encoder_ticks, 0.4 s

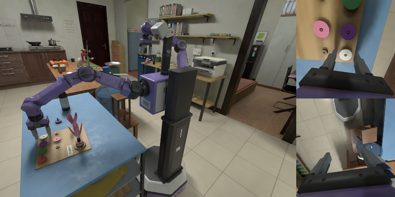R joints 154 20 66 73 21 -141 105, 414 -92 457, 0 0 -100, 0 100 0, 94. L joints 132 49 -57 62 43 -69 -71, 269 776 28, 0 0 -100, 16 99 0, 53. Torso joints 602. Base. Camera -617 675 604, 71 -56 -42, -61 -79 4
3801,2270,2794,2879,2290,440,3244,94,3553,2604,1395,2748,2541,1260,1243,53,602,0,0,2048

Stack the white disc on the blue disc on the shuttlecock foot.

3801,2270,2794,2879,2290,440,3244,94,3553,2603,1395,2750,2541,1261,1242,28,601,0,0,2048
